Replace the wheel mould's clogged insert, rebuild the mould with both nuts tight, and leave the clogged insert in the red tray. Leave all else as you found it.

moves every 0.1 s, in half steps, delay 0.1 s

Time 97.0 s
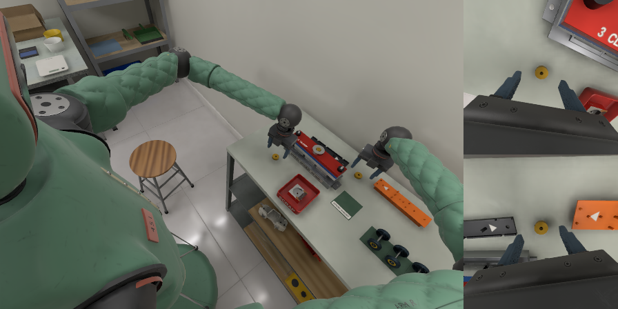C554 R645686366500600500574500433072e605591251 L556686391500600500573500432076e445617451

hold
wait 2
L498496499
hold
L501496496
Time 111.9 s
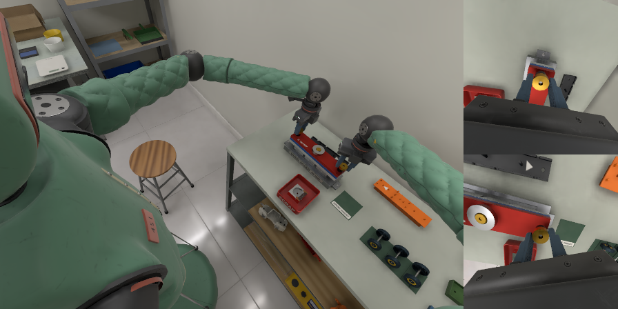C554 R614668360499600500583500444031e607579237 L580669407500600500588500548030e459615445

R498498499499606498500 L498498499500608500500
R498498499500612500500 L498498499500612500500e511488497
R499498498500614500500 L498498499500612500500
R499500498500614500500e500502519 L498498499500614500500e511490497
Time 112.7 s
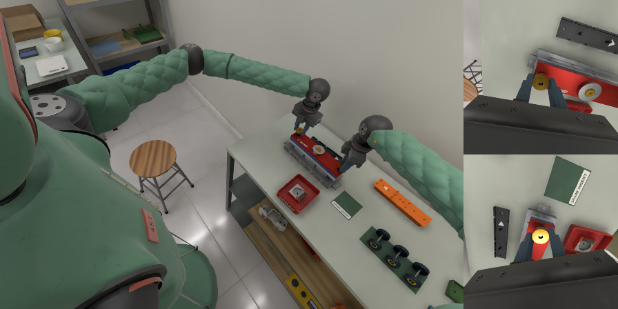C554 R614668360500600500443500418031e607577238 L580669407500600500547500412030e459608447

R499500496500610500500e498504521 L498500499500610500500e513496494
R499500496500612500500 L496500499500610500500
R497500497500612500500 L496500499500612500500e515494493
R497500497500612500500 L496500499500612500500
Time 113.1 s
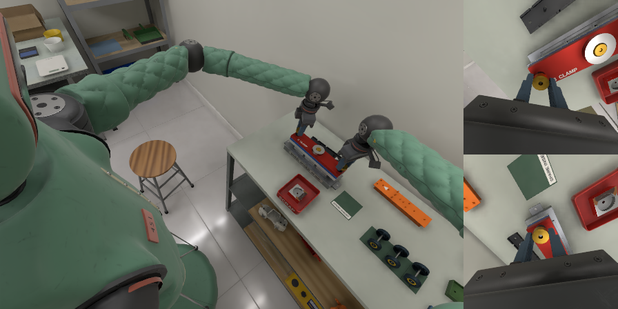C554 R614668361500600501400500495031e607575238 L580669407500600500459500409030e459606447

R496500495500612500500 L498500499500612500500e515496493
R496500495500612500500e498502515 L498500499501612502500
R496500495498612501500 L498500499500612500500
R496500495499612502500 L498500499500612500500e515496493
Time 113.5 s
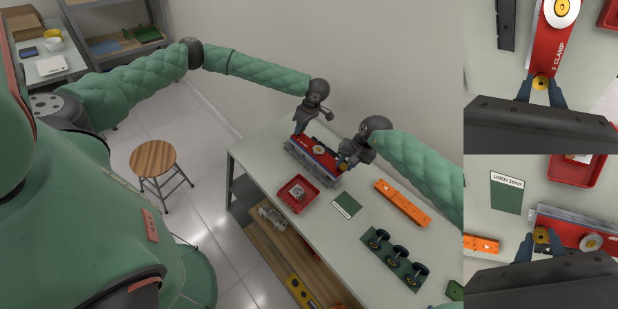C554 R614668360501600501421500561031e607573239 L580669407500600500410500457030e459603447

R495500497501610502500 L496500501500612500500
R495500497499612502500 L498500499502612499500
R495500497501614502500e498502521 L498500499502612499500e515498493
R495500497500614500500 L498500499500614500500
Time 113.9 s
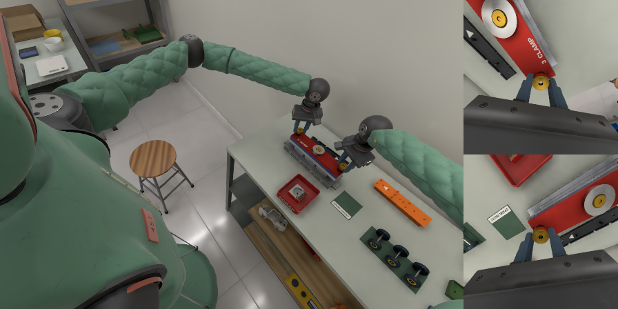C554 R614668360500600500489500599031e606572240 L580669407500600500406500535030e460601448

R495500497500612500500 L498500499500614500500
R495500497501612502500 L498500499500614500500e513496494
R495500497500610500500e498500521 L498500499500610500500
R495500497500586500500 L498500499502586499500
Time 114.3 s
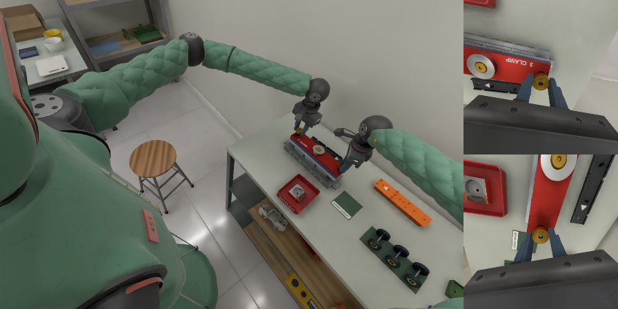C554 R614668360500600500565500576031e606570240 L580669407500600500462500592030e460598448

R496500499500554500500 L498500499500552500500
R496500499500526500500 L498500499500526500500
R496500499500508500500
L498500499500502500500
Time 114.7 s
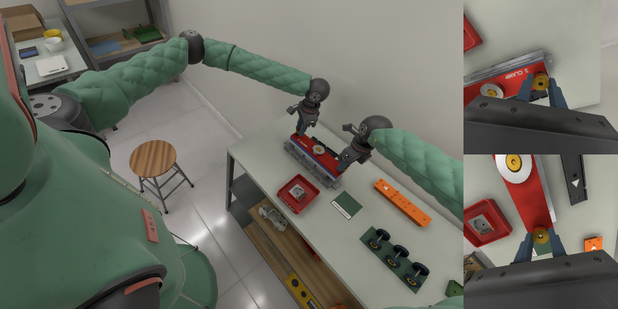C554 R614668360500600500587500549031e606569241 L580669407500600500495500600030e460598448

hold
R498496499500500500500 L498498499
hold
hold
hold
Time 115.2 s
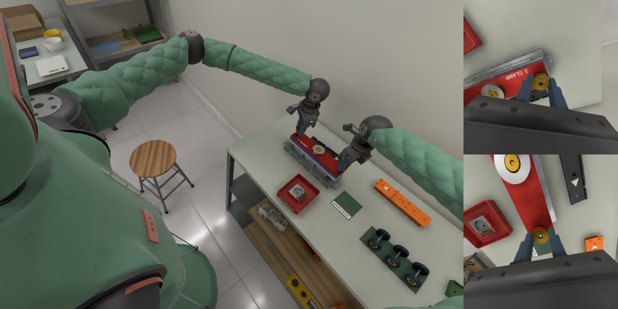C554 R614668360500600500587500549031e606569241 L580669407500600500496500600030e460598448

L498496499500500500500
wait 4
R498498499500500500511 L498498499500498500512
R496500499500492500500 L498498499500490500500
R496500499500454500500 L498498499500454500500
R498498499500414500500 L498498501500414500500
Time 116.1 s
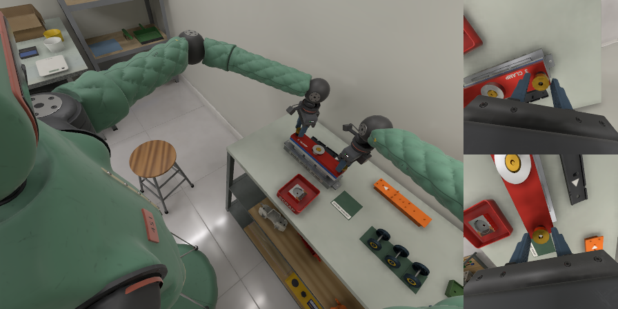C554 R614669360500600500585500553042e606569240 L580669407500600500490500600042e460599448

R499498498500392500500 L498498501500392500500e514516492
R498498499500388500500 L498498499500388500500
R498498499500388500500e500518515 L499496498500390500500e514512492
R498496499500388500500 L498498499500388500500
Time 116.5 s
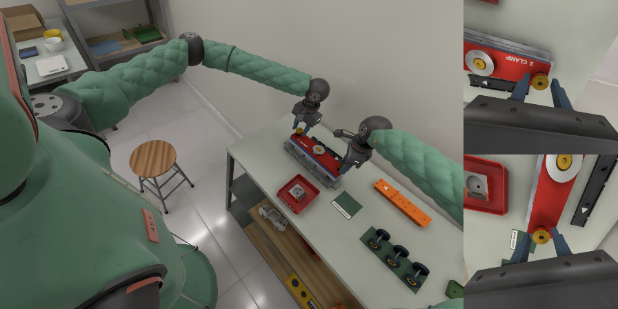C554 R614669360500600500524500597042e606572239 L580669407500600500424500565042e460601448

R498494501500390500500 L498496499500388500500
R498498501500388500500 L498498499500386500500e512516492
R498498501500390500500 L498498499500390500500
R498498499500388500500e500518515 L498496499500388500500
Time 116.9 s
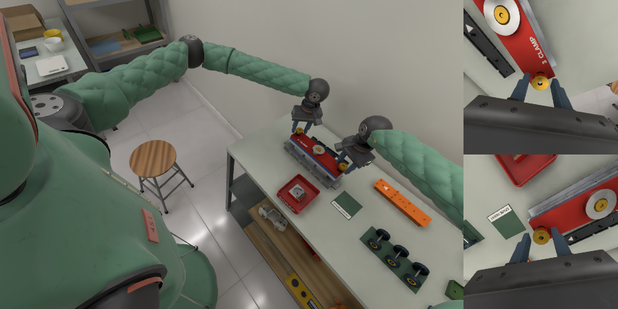C554 R614669360500600500447500585042e607574239 L580669407500600500400500490042e459602448

R498496499500386500500 L498498499500386500500
R498496499502390499500 L500496500500390500500e514514492
R498498499502390499500e500518515 L498498499500390500500
R499496498500388500500 L498496499500388500500
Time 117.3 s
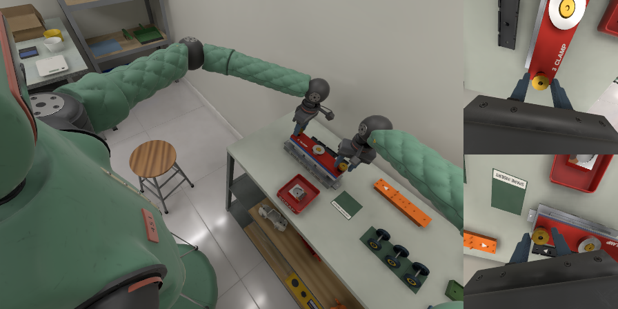C554 R614669360500600500400500510042e607576238 L580669407500600500447500415042e459604447

R498494501500388500500 L498498499500388500500
R498498499500388500500e500520515 L498498499500388500500
R498498499500386500500 L499496498500386500500
R498496499500388500500 L498498499500388500500e514520490
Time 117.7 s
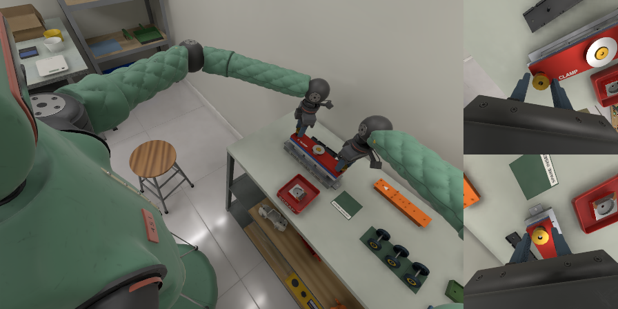C554 R614669360500600500418500443042e607577238 L580669407500600500515500401042e459608447

R498498499500388500500 L498498499500388500500
R498496499500388500500e496512516 L498496501500386500500e510518491
R498498499500388500500 L498498499500386500500
R500496500500386500500 L498496501499386498500e512520490
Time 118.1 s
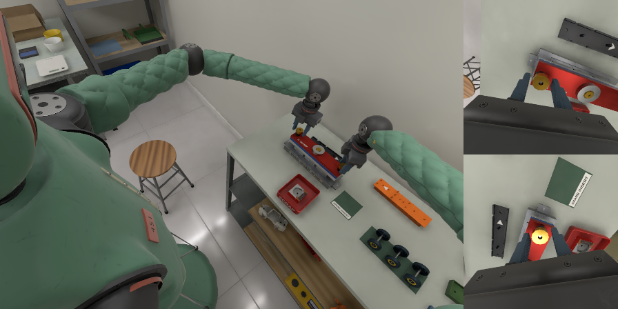C554 R614669360500600500485500401042e607578238 L580669407500600500582500443042e459610446

R499498498500388500500 L498498499499388498500
R498498499500388500500 L498496501500388500500e510518491
R498498499500388500500 L498498499500390500500
R498496501500388500500e499510517 L498496499500388500500
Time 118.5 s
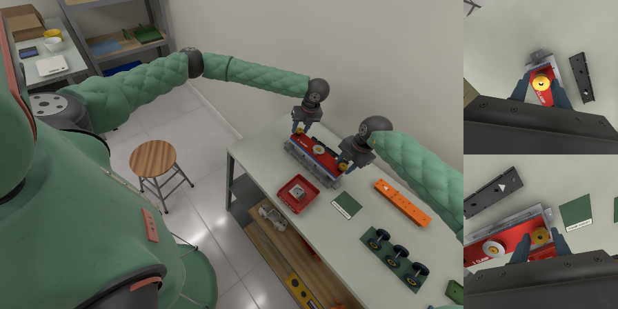C554 R614669360500600500570500428042e607580237 L580669408500600500595500530042e459614446

R498496499500418500500 L498498499500418500500
R498496501502460499500 L500496500500460500500
hold
L498498499
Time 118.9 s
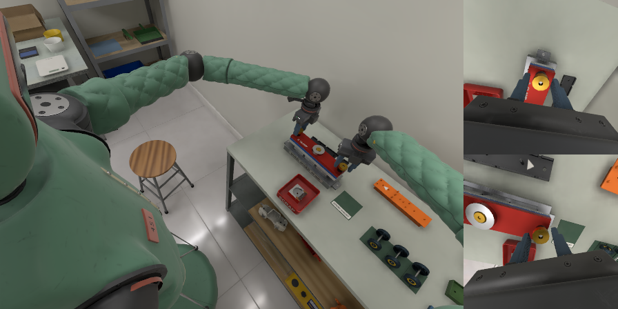C554 R614669360500600500591500459042e607579237 L580669407500600500577500563042e459616445

R498496499499502498476 L498496499500500500476
hold
R498496499500500500500
R498496499500522500500 L498498499502524499500
